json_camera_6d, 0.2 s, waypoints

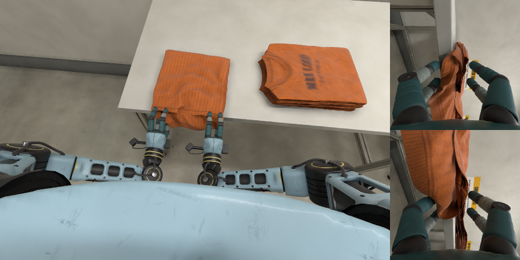R 69 -35 655, 9 -90 42, 1 -42 -91, 44, tips 19 -29 131, 19 31 131, -19 31 131, -19 -31 131. L -124 -52 662, 10 -90 42, 0 -42 -91, 52, tips 19 33 131, 19 -35 131, -19 -36 131, -19 31 131. Base. Head 6 66. Camera 1389, 0 -41 -91
{"right": {"position": [0.069, -0.035, 0.655], "rotation": [-0.996, -0.085, 0.032, 0.007, -0.421, -0.907], "gripper": 0.044, "thumb": [0.019, -0.029, 0.131], "index": [0.019, 0.031, 0.131], "middle": [-0.019, 0.031, 0.131], "ring": [-0.019, -0.031, 0.131]}, "left": {"position": [-0.124, -0.052, 0.662], "rotation": [-0.995, -0.091, 0.037, 0.004, -0.421, -0.907], "gripper": 0.052, "thumb": [0.019, 0.033, 0.131], "index": [0.019, -0.035, 0.131], "middle": [-0.019, -0.036, 0.131], "ring": [-0.019, 0.031, 0.131]}, "base": [0.000, 0.000, 0.000], "head": [0.101, 1.151]}

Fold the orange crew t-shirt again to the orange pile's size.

{"right": {"position": [0.069, -0.036, 0.653], "rotation": [-0.996, -0.085, 0.033, 0.006, -0.420, -0.908], "gripper": 0.035, "thumb": [0.019, -0.024, 0.131], "index": [0.019, 0.026, 0.131], "middle": [-0.019, 0.026, 0.131], "ring": [-0.019, -0.026, 0.131]}, "left": {"position": [-0.124, -0.053, 0.660], "rotation": [-0.995, -0.091, 0.037, 0.004, -0.421, -0.907], "gripper": 0.043, "thumb": [0.019, 0.028, 0.131], "index": [0.019, -0.030, 0.131], "middle": [-0.019, -0.031, 0.131], "ring": [-0.019, 0.026, 0.131]}, "base": [0.000, 0.000, 0.000], "head": [0.101, 1.150]}
